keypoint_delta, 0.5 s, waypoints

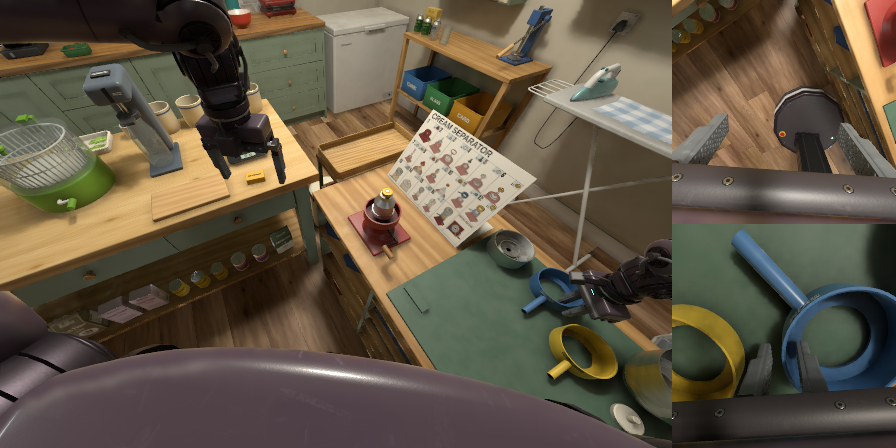R 641 641 178, 0 100 0, 21 0 98, 24. L -172 317 357, 0 100 0, 99 0 -12, 110. Base. Camera 691, 0 81 59, 100 0 0

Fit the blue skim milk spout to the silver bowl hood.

R500500500505501523495501476 L500500500 B500500500
